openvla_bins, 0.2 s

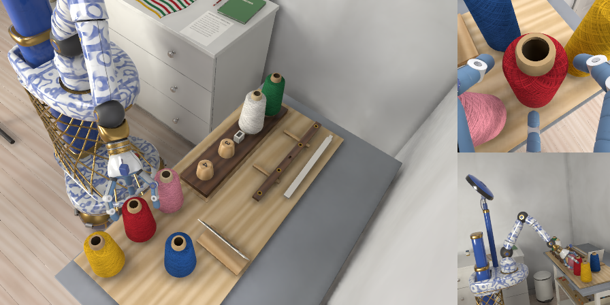R -246 143 932, 22 96 16, -95 17 25, 103, tips 0 -60 147, 52 30 146, -52 29 147. Base. Camera 1794, 8 -57 -82

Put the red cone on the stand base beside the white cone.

128 128 128 128 128 128 155 128 141 128 117 122 128 133 125 128 128 128 128
